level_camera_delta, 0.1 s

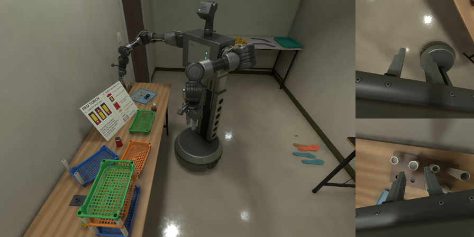R -556 808 1513, -33 94 -10, -28 0 96, 36. L 74 607 663, 0 100 -1, -53 1 84, 36. Base. Camera 943, 1 65 76, 100 -1 0

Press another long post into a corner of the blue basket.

R492517496500500500500 L500500500500500500500 B500500500
